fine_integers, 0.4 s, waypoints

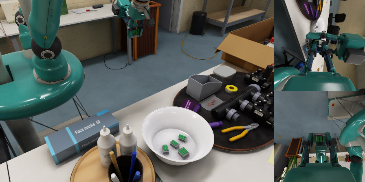R 410 -294 993, 3 34 -94, -100 9 0, 37. L 407 -289 1022, -8 -87 -49, -4 -49 87, 13. Camera -48 -964 1295, 46 65 -61, 82 -57 0
40995,-29386,99301,-19344,21159,3344,3733,40659,-28862,102160,20840,-921,-514,1318

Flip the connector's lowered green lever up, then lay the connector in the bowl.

40859,-29715,99291,-19343,21160,3342,2751,41093,-23920,104003,20832,-926,-499,1319
